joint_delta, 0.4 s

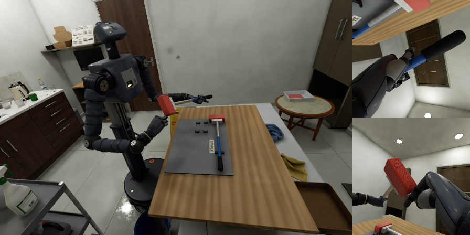R joints -9 28 5 105 137 -58 -70, 432 -175 1112, 24 93 -27, 44 14 89, 0, tips 11 62 112, 23 23 110, 6 49 63, -10 44 54, -23 43 48. L joints -4 14 -15 110 130 20 85, 577 227 1093, 78 23 58, -62 34 70, 0, tips 63 -98 78, 22 -39 61, 6 -39 53, -12 -38 48, -29 -41 61. Torso joints 838. Base. Camera 839 -858 1583, -38 77 -51, 92 36 -14

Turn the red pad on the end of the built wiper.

R508548492636475616610500t500478510i498529516m500498498r500500500l500500501 L503488499498493514492500t501502502i500498497m499496500r499497498l500499497 B500500500
